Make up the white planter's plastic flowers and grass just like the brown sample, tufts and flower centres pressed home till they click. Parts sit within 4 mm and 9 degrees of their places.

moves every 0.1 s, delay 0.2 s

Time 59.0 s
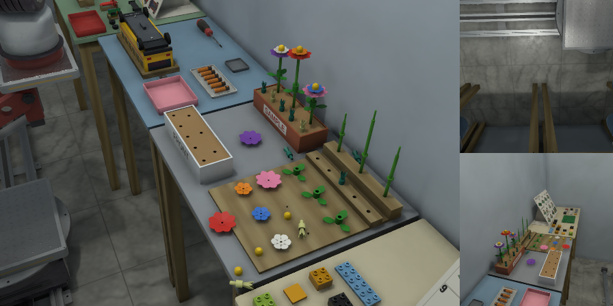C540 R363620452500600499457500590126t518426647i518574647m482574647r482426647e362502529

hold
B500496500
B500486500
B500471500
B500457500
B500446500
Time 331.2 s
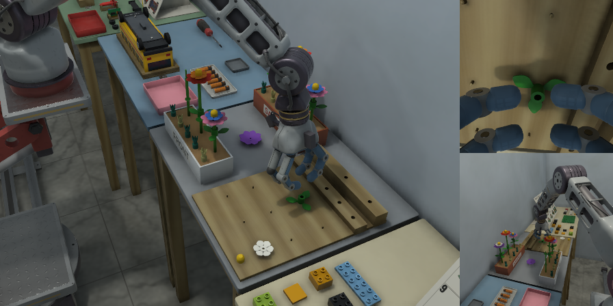C540 R539669427513597481582500557022t518481631i518519631m482519630r482481631e460553473

R501521500
R501522499
R500520500
R500514500
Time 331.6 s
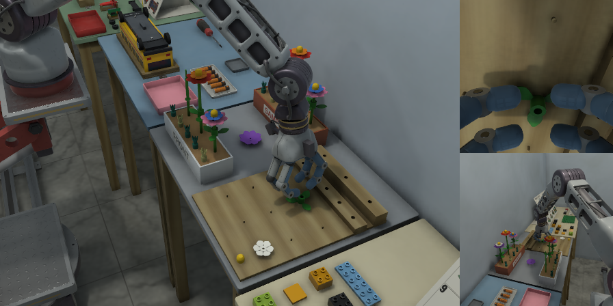C540 R539676427513597482582500557022t518481631i518519631m482519630r482481631e463558472

R500507500
R500503500
hold
hold
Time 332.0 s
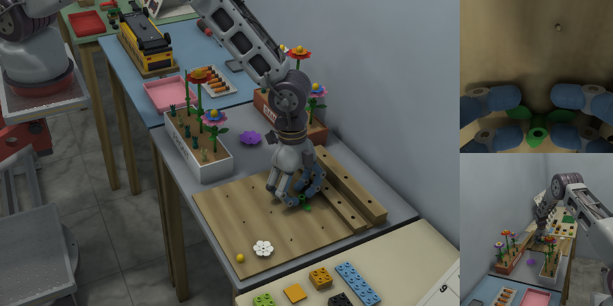C540 R539680427513597481582500557022t518481631i518519631m482519630r482481631e464561471

hold
hold
hold
R500500501
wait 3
Rt500504500i500497500m500497500r500503500
Rt500505500i500495500m500495500r500505500
Rt500505500
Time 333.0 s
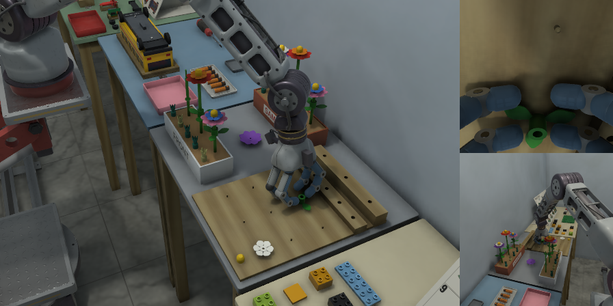C540 R539680428513597481582500557021t518481631i518519631m482519630r482481631e464560471

Rt500504500i500495500m500495500r500505500
Rt500498500i500499500m500499500r500501500
Rt500499499i500497498m500497498r500504498
Rt500501497i500495496m500494496r500507496
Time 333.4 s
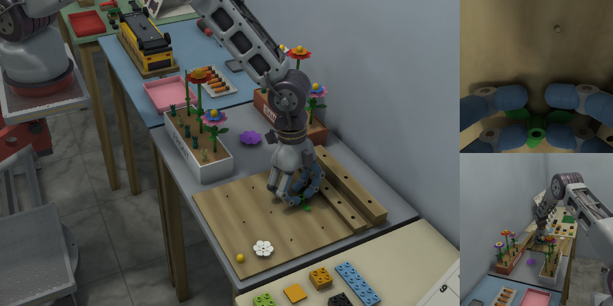C540 R539680428513597481582500557011t518487631i518514631m482515631r482485631e464560471

Rt500504497i500494496m500492495r500508495
Rm500493496
Rm500493497
Ri500499500
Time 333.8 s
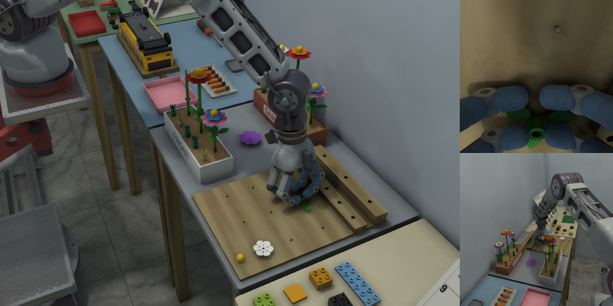C540 R539680428513597481582500557006t518487628i518509627m482514630r482486630e464560471

hold
hold
hold
R500496500
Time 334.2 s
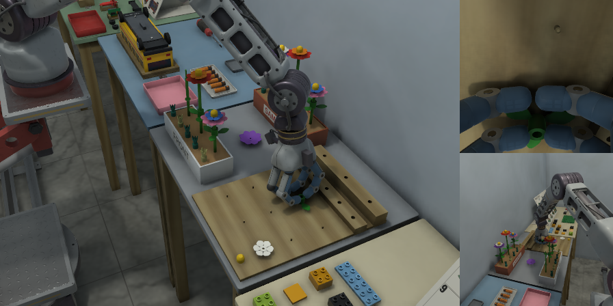C540 R539680428513597481582500557002t518489627i518507627m482514630r482487630e464560471

R500489500
R500484500
R499484500
R499488500
R500494500
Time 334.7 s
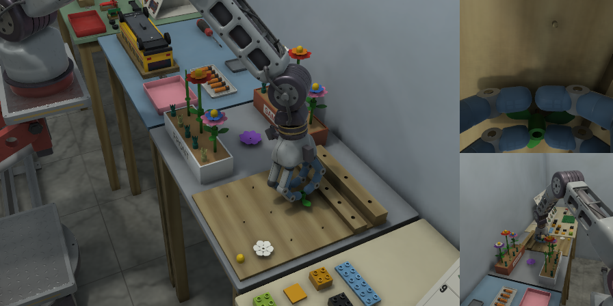C540 R539676428513597481582500557002t518489627i518507627m482514630r482487630e462557472

hold
hold
hold
R496492505500503500500
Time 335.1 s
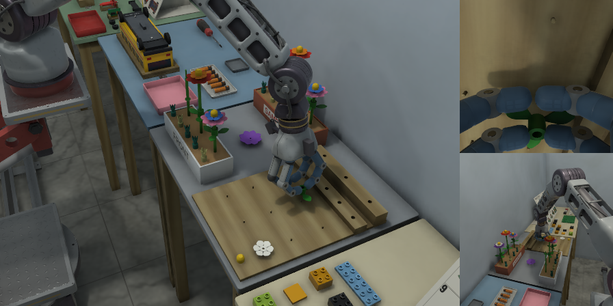C540 R539673428513597481582500557002t518489627i518507627m482514630r482487630e462556472

R491482511500506500500
R486469519500510500500
R481461525500514500500
R476452529500518500500
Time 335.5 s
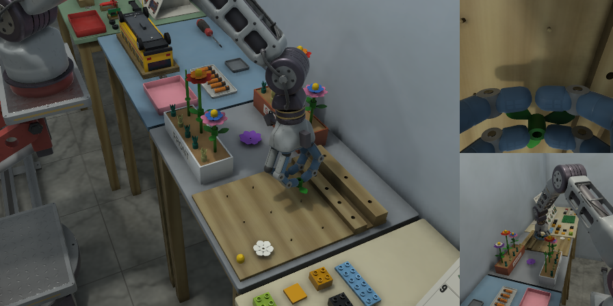C540 R536668431512597481585500552002t518489627i518507627m482514630r482487630e460552474

R474450532500519500500
R472449533500520500500
R471450534501521501500
R469452533501522501500
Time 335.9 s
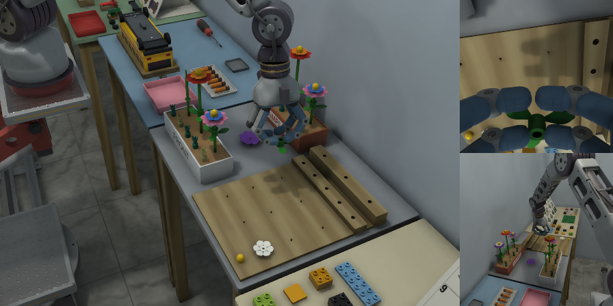C540 R526648443508597478596499529002t518489627i518507627m482514630r482487630e451535484

R468455534500522501500
R463461536500522500500
R459469538500522500500
R454479539501522501500
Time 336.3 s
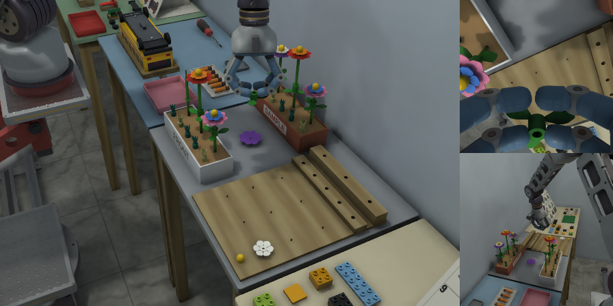C540 R513629458501597477600498498002t518489627i518507627m482514630r482487630e437520494

R452489540501521501500
R450496540500521501500
R451502540500520501500
R456512535501518501500
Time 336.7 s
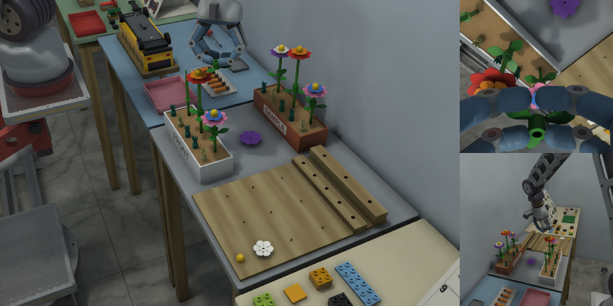C540 R493621474495597478594498467002t518489627i518507627m482514630r482487630e421510503

R463520529501515501500
R476523519500510501500
R487520510500506500500
R496512504
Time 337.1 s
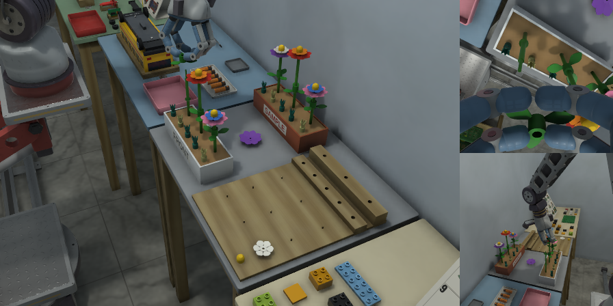C540 R475628489489597480583498445002t518489627i518507627m482514630r482487630e411505509

hold
hold
R500500500
R500501501
R503503505
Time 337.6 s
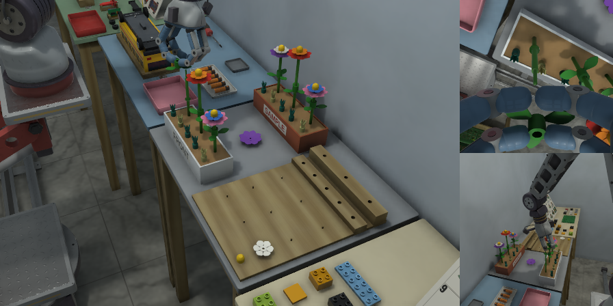C540 R474631490489597480582498443002t518489627i518507627m482514630r482487630e412506509

R507506511
R510508514
R509509513
R505508507
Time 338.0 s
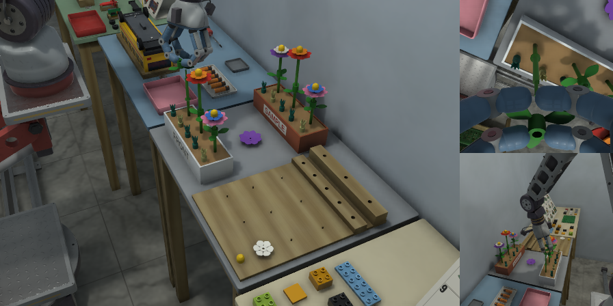C540 R476633493489597480582498443002t518489627i518507627m482514630r482487630e414506510

R501506501
R500507499
R500509500
R500512500
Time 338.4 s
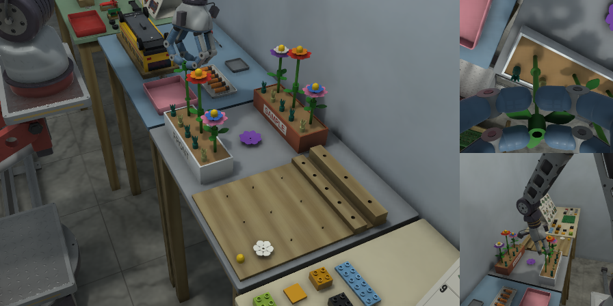C540 R478636495489597480582498443002t518489627i518507627m482514630r482487630e418508511

R500514500
R500517500
R499519500
R500524500
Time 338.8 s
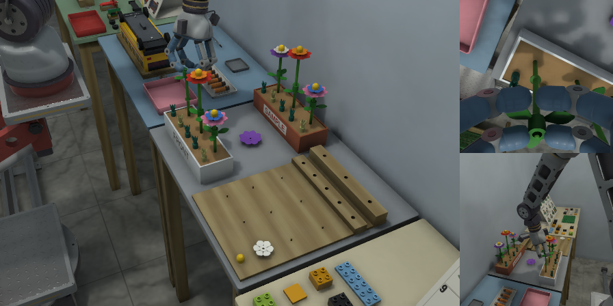C540 R478642496488597480582498443002t518489627i518507627m482514630r482487630e423510511

R500528500
R500527500
R499521500
R500511500
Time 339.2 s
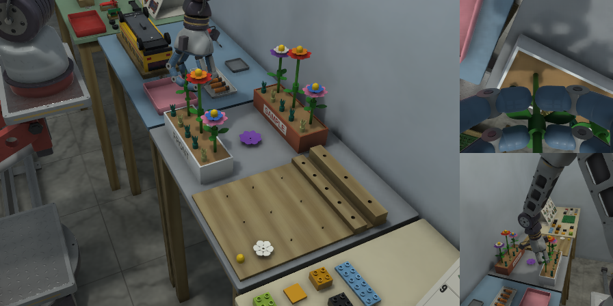C540 R478653496488597480582498443002t518489627i518507627m482514630r482487630e431514510

R500503500
R500500500
hold
Rr500506497
Rt500498501i500503501m500496498r500504498
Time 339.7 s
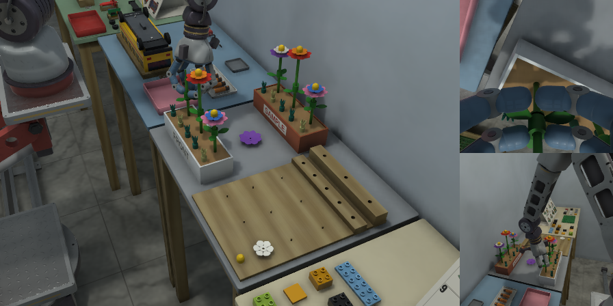C540 R478656496489597480582498443002t518489627i518507627m482514630r482487630e433516510

Rt500494502i500508503m500502500r500498500
Rt500492503i500512504m500505501r500494501
Rt500493502m500506501r500494501
Rr500495501
Rm500502500r500498500
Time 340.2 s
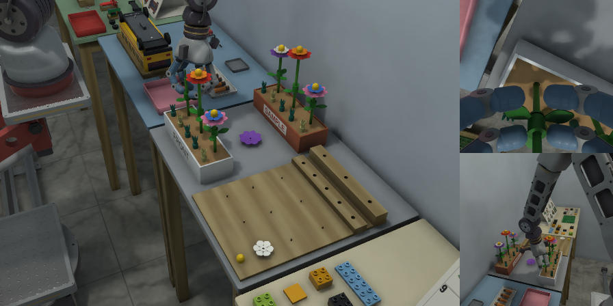C540 R478656496489597480582498443016t518483630i518515630m482517630r482483630e433516510

hold
hold
hold
hold
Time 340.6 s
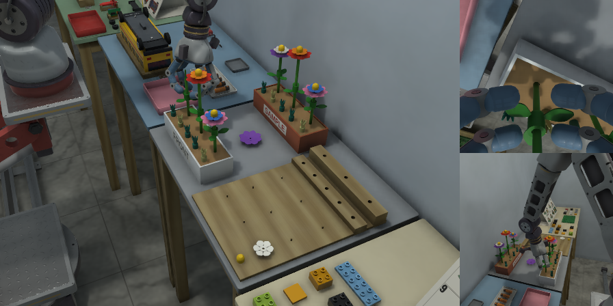C540 R478656496489597480582498443023t518480630i518519631m482519630r482480630e433516510

R503494504t500499500i500502500m500501500r500499500
R506488509t500495500i500505500m500505500r500495500
R510486514t500492500i500508500m500508500r500492500
R514488515501501500500t500489501i500511500m500511500r500489500
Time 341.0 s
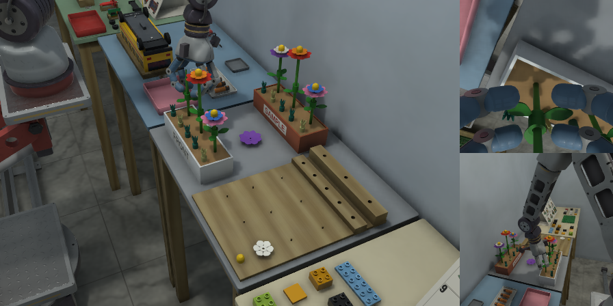C540 R479653497489597480582498443026t518479630i518521631m482521630r482479630e432515511

R522491502503507499500t500491502m500509500
R530495485505513497500t500495501
R539502473506517495500
R545510470507519494500t500500499
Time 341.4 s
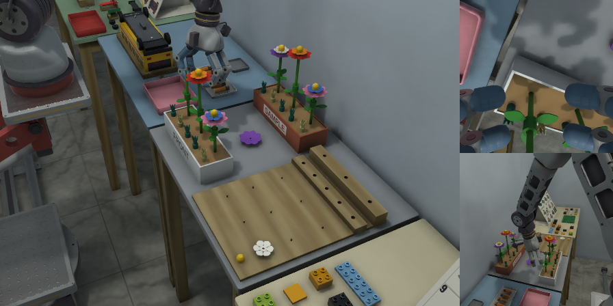C540 R488649498489598485576499435047t518468632i518531631m482531631r482469631e433516510

R545522471507520493500
R542531475505518493500
R534535481503514494500
R526534485502511496500
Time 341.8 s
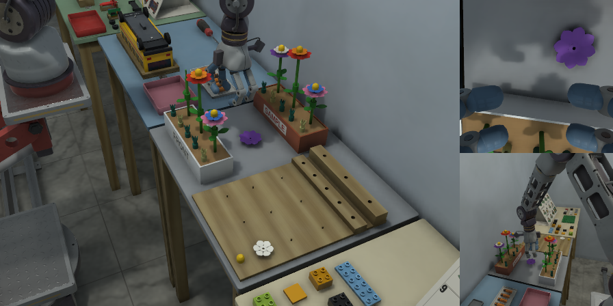C540 R506658486495600497555500417048t518468631i518532631m482532630r482468631e446526500

R518526489502508497500
R511518494501505497500
R505509497
hold
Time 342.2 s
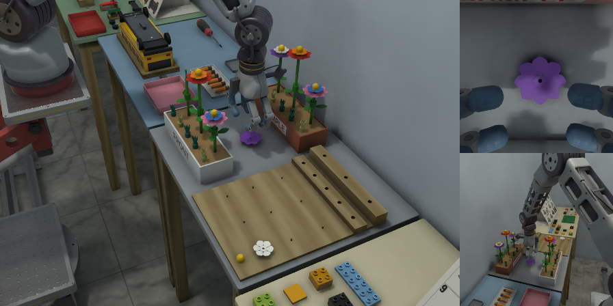C540 R515668482499600500545501411048t518468631i518532631m482532630r482468631e454534496

hold
hold
R500507501
R500515501
R499521501
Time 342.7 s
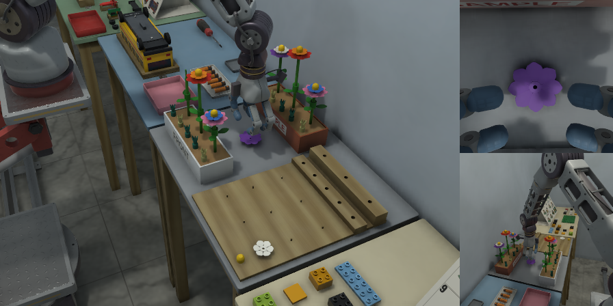C540 R515670481500600500544500410048t518468631i518532631m482532630r482468631e455536495

R499522500
R500520500
R500515500
R500508500
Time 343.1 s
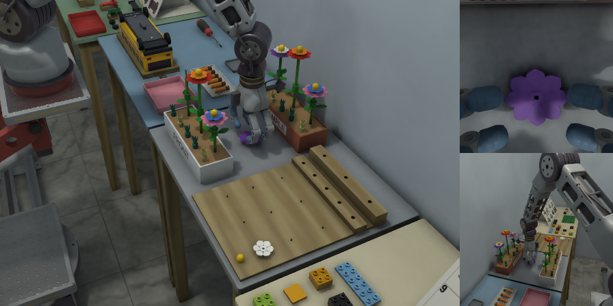C540 R515677482500600500544500410048t518468631i518532631m482532630r482468631e458540494

hold
hold
hold
Rt500503500i500497500m500496500r500503500
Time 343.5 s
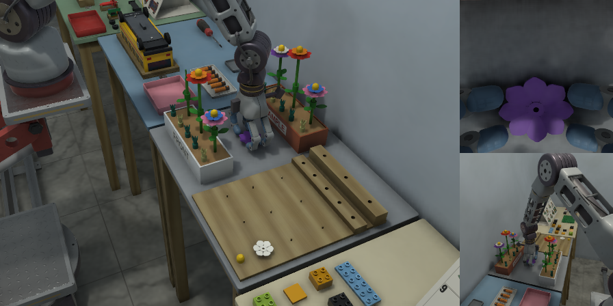C540 R515682482500600500544500410048t518468631i518532631m482532630r482468631e460543494

Rt500505500i500495500m500495500r500505500
Ri500495500m500495500
Rt500504500i500495500m500495500r500505500
Rt500502499i500498499m500499499r500501499
Rt500504498i500495498m500496498r500504498
R500497500i500494498m500495498r500505498
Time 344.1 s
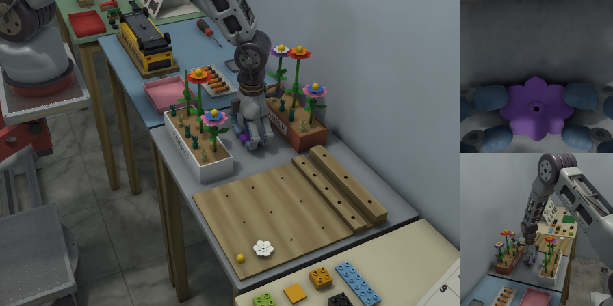C540 R515681482500600500544500410041t518471631i518528631m482528631r482472631e460542494

R500490500
R500485500
R500484500
R500488500
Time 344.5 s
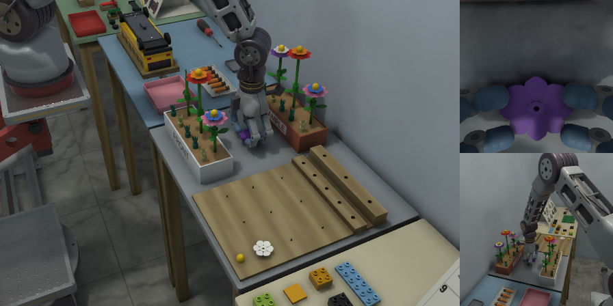C540 R515678482500600500544500410039t518472631i518528630m482527630r482474630e459540494

R500494500
hold
hold
R498492502500502500500
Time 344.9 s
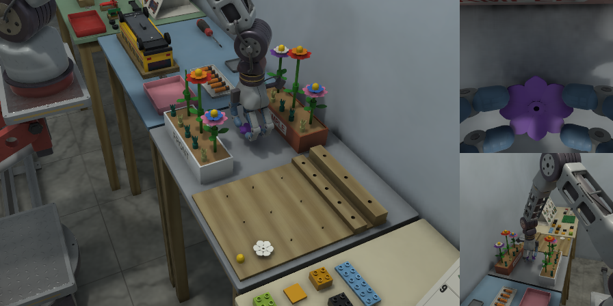C540 R515675482500600500544500410039t518472631i518528631m482527630r482474630e457538495

R495482503500504500500
R492469506500508500500
R490459508500511500500
R488450509500514500500
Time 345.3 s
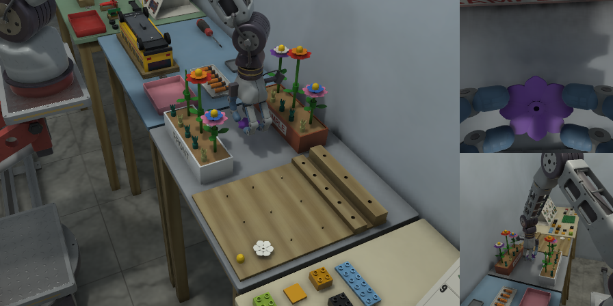C540 R513668483500600500538500408039t518472631i518528631m482527630r482474630e453533496

R486445510500515501500
R484443511500516501500
R481445513500518501500
R472452515500523500500
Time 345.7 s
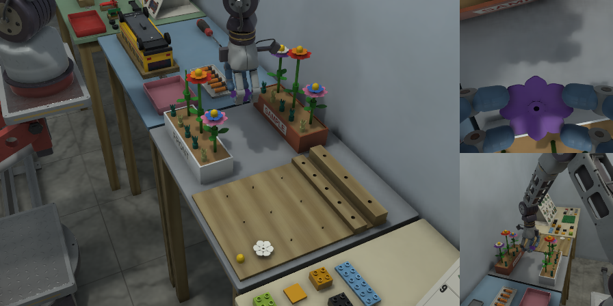C540 R508645487500600499518499402039t518472631i518528631m482527630r482474630e438519501

R463462516500528500500
R452477515500531501500
R446491513500532501500
R447499508500529501500
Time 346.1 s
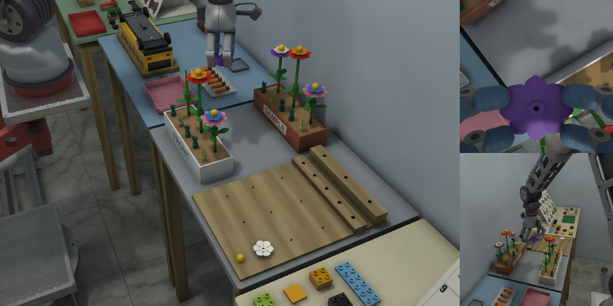C540 R492629494501600499479499402039t518472631i518527631m482527630r482474630e418508506

R453503503500524501500
R466504501500517501500i500495498r500503500
R477502500499511501500
R489501500
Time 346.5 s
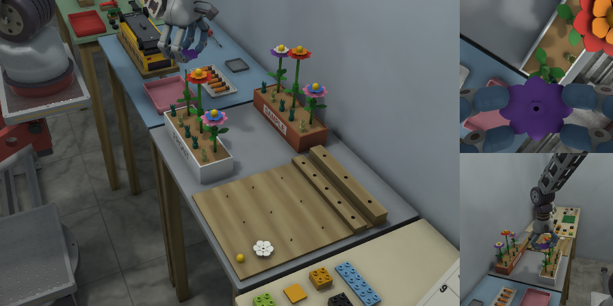C540 R473629496500600499446499416039t518472631i518527630m482527630r482474630e403503509

hold
hold
hold
R506503497501500500500
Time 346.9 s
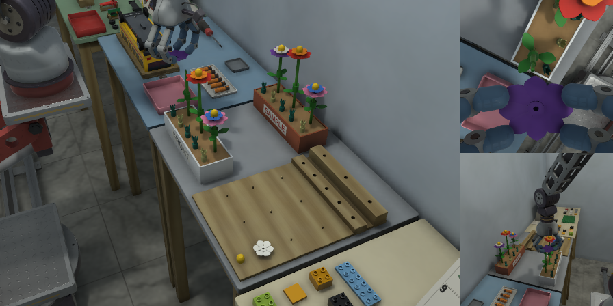C540 R470629496499600498443498418039t518472631i518527630m482527630r482473630e401503509

R511506494
R514509492
R512509492501500500500
R508508495
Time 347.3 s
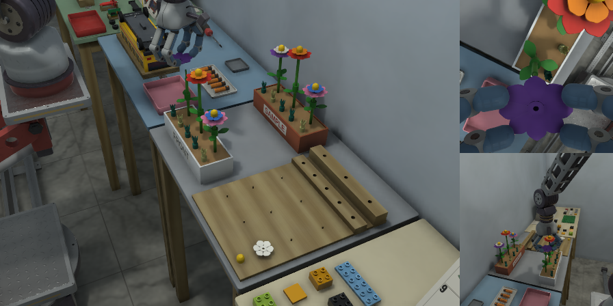C540 R473631494499600499443499418039t518472631i518527630m482527630r482473630e404504508

R502506499
R500506501
R500506500
R500504500
